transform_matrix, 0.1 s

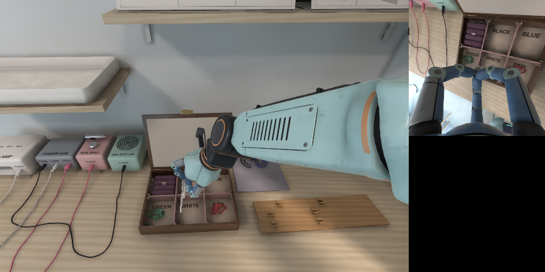R 417 199 961, 34 38 -86, -35 -80 -49, 3, tips 0 -14 135, 6 3 133, -6 4 132. Base. Head -8 40. Camera 68 199 1407, 76 -11 -64, -14 -99 0
matrix: 0.875 -0.347 0.338 0.417 -0.464 -0.800 0.380 0.199 0.138 -0.490 -0.861 0.961; gripper: 0.003; thumb: 0.000 -0.014 0.135; index: 0.006 0.003 0.133; middle: -0.006 0.004 0.132
base: 0.000 0.000 0.000
head: -0.138 0.689

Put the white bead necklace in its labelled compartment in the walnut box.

matrix: 0.883 -0.374 0.282 0.418 -0.455 -0.829 0.326 0.199 0.112 -0.416 -0.902 0.919; gripper: 0.000; thumb: 0.000 -0.006 0.129; index: -0.002 -0.001 0.126; middle: 0.001 -0.001 0.127
head: -0.138 0.687
